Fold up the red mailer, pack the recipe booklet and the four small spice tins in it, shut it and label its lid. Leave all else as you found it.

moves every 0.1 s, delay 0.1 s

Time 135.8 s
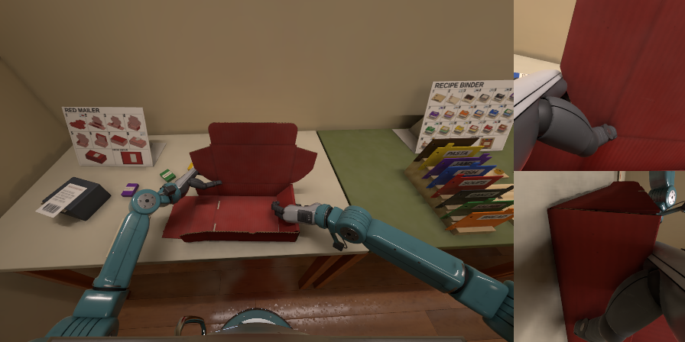C548 R525633329484565574401488489045t515516625i521576625m505577625e609591252 L467619345588545514513506401000t520458622i521447626m504447625e422610244 E500548

Rt501501499
R499510502
R500508503m500495500
R501504504
R502501504501502496500t500500501m500495500
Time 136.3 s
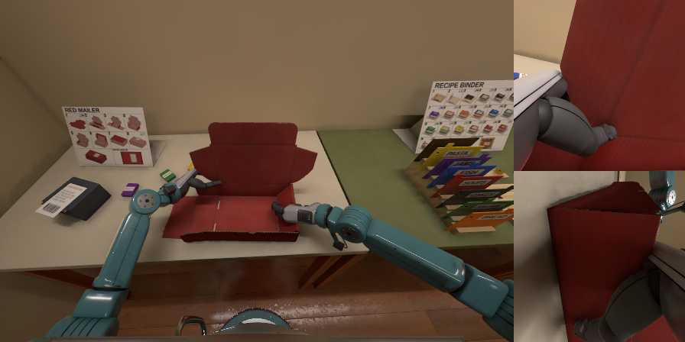C548 R525633329484565574401488489044t515516624i521577626m505573625e610591253 L467619345588545514512506401000t520458622i521447626m504447625e422610244 E500548

R503501504498506493500i500498499m500495500
R503502503496510491500m500496500
R505502501494512490500m500495500
R505501501495509492500t501515498i500490499m500497499
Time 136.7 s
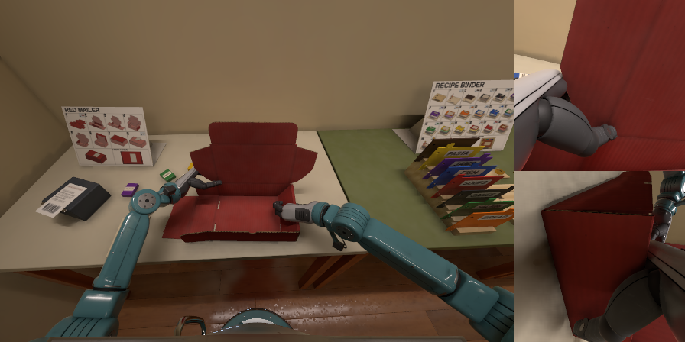C548 R527633329500570571400500500042t515516625i521576625m505569626e604596250 L467619345588545514512506401000t520458622i521447626m504447625e422610243 E500548

R503501501498505496500t502530492i500481496m500492497
Rt504539486i499475493m500488495
R500501501t503527489
Rt502523492m500488497
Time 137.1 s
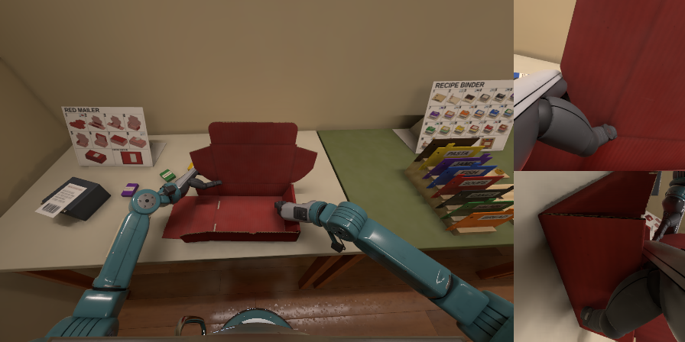C548 R528633329506572570400503505020t516532622i520568624m504566624e602598249 L467619345588545514512506401000t520458622i521447626m504447625e422610243 E500548

Rt502518494i500484495m500490497
Ri500484496
Rt499503502i501491501m500492501
Rt500514499i500481493m501484493
R500501501499500499500t500515499i500481493
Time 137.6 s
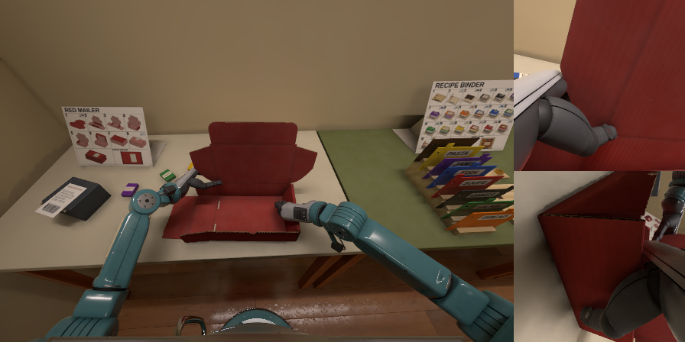C548 R528633329505572570400503504021t515529624i521567626m504564626e602598249 L467619345588545514512506401000t520458622i521447626m504447625e422610243 E500548

R501502502m500486493
Ri499485494m500488494
Ri499486495
Rt501515497
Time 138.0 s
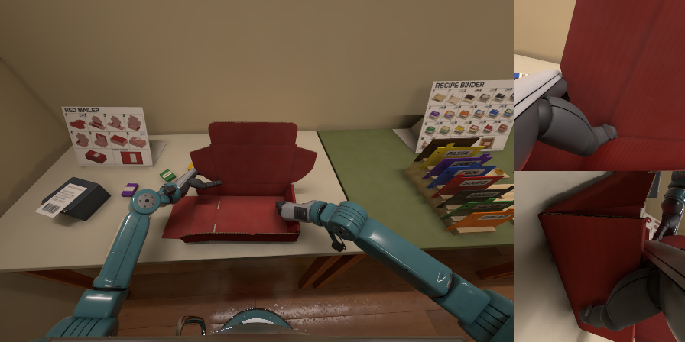C548 R528633329505572570400503504015t515531626i522562624m504560624e603597250 L467619345588545514512506401000t520458622i521447626m504447625e422610243 E500548

Ri500486495
hold
hold
hold
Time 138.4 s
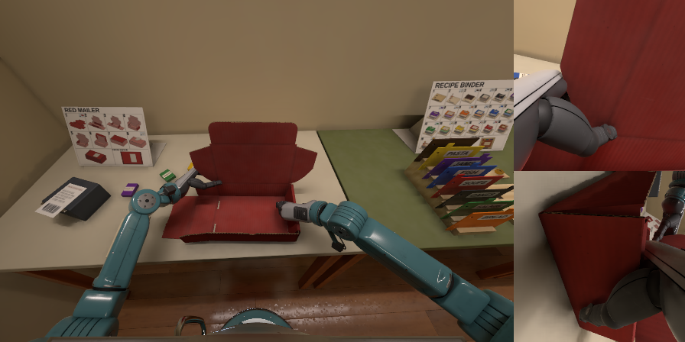C548 R528633329505572570400503504013t516532626i523560624m504558623e603597250 L467619345588545514512506401000t520458622i521447626m504447625e422610243 E500548

hold
hold
R498501502502498502500t500510498i499492497m500494497
R497500503504495505500t500503499i500498499m500498499
